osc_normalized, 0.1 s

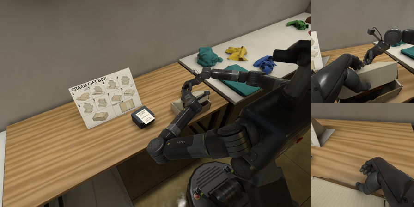R 592 -32 56, -23 58 -78, 95 -3 -31, 35, tips 15 23 124, 21 72 125, 4 73 126, -12 73 121, -28 75 109. L 453 22 145, 20 -58 -79, -97 -1 -23, 53, tips 17 -11 125, 21 -79 126, 4 -79 125, -12 -83 122, -27 -80 109. Base. Camera -129 617 943, 61 -33 -72, -51 -86 -4

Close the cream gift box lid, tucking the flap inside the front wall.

[0.000, 0.000, 0.000, 0.000, 0.000, 0.000, 0.18, 0.000, 0.000, 0.000, 0.000, 0.000, 0.000, 0.000, 0.000, 0.000, 0.000, 0.000, 0.000, 0.000, 0.000, 0.000, -0.006, 0.000, -0.009, -0.001, -0.026, 0.004, -0.06, 0.000, 0.000, 0.000, 0.000, 0.000, 0.000, 0.000, 0.000, 0.000, 0.000, 0.000, 0.000, 0.000, 0.000, 0.000, 0.000, 0.000, 0.000]
